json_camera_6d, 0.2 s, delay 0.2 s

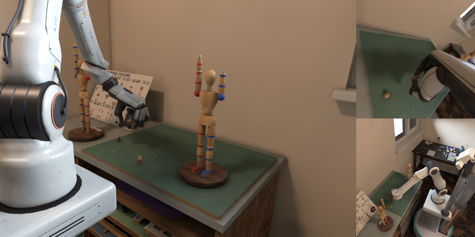R -185 45 1040, -3 96 29, 100 2 6, 1, tips 25 50 154, 26 81 156, 9 64 89, -14 61 79, -31 59 72. Base. Camera 435, 4 -96 -29
{"arm": {"position": [-0.185, 0.045, 1.040], "rotation": [-0.048, -0.290, 0.956, 0.998, 0.019, 0.055], "gripper": 0.001, "thumb": [0.025, 0.050, 0.154], "index": [0.026, 0.081, 0.156], "middle": [0.009, 0.064, 0.089], "ring": [-0.014, 0.061, 0.079], "little": [-0.031, 0.059, 0.072]}, "base": [0.000, 0.000, 0.000]}

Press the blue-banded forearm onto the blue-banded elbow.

{"arm": {"position": [-0.112, -0.009, 1.019], "rotation": [-0.039, -0.290, 0.956, 0.999, 0.013, 0.044], "gripper": 0.000, "thumb": [0.025, 0.056, 0.152], "index": [0.027, 0.074, 0.153], "middle": [0.009, 0.064, 0.089], "ring": [-0.014, 0.062, 0.079], "little": [-0.030, 0.059, 0.072]}, "base": [0.000, 0.000, 0.000]}
